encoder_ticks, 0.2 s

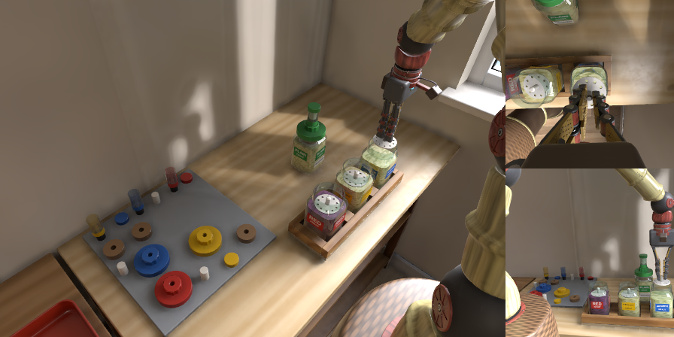R joints 53 21 30 81 0 48 -54, 402 -498 211, 0 0 -100, 1 -100 0, 9. Torso joints 338. Base. Camera 101 336 854, 51 -51 -70, -71 -70 -1
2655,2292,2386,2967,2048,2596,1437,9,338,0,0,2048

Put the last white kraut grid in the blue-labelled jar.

2653,2297,2389,2966,2048,2588,1439,0,338,0,0,2048
